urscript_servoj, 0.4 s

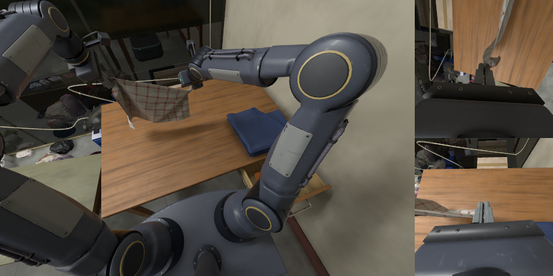R joints -27 22 -10 98 -40 29 32, 586 -112 1086, 66 10 -74, 15 -99 0, 3. L joints -18 27 -8 65 -12 74 -76, 580 180 1150, 29 -12 -95, -96 -10 -27, 2. Torso joints 504. Base. Head -17 57. Camera 40 -21 1504, 51 -16 -84, -30 -96 0
servoj([-0.4702, 0.3830, -0.1734, 1.7020, -0.6921, 0.5021, 0.5632]) # right
rq_move(249) # right
servoj([-0.3057, 0.4714, -0.1414, 1.1363, -0.2144, 1.2922, -1.3182]) # left
rq_move(250) # left
set_torso([0.504])
set_base([0.000, 0.000, 0.0000])
set_head([-0.3004, 1.0005])

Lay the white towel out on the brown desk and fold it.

servoj([-0.4861, 0.4480, -0.2121, 1.7876, -0.7676, 0.2928, 0.6009]) # right
rq_move(245) # right
servoj([-0.3652, 0.4252, -0.1436, 1.1478, -0.2712, 1.2055, -1.2614]) # left
rq_move(255) # left
